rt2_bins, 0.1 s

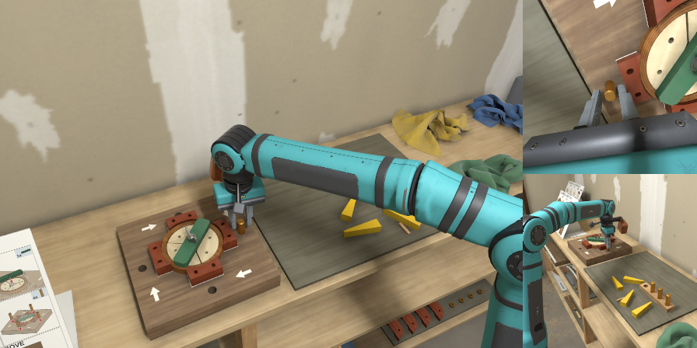R 475 515 944, 0 0 -100, -16 99 0, 27. Camera -212 538 1710, 74 -8 -67, -11 -99 -1

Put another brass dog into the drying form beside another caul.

0 128 128 131 128 128 128 179
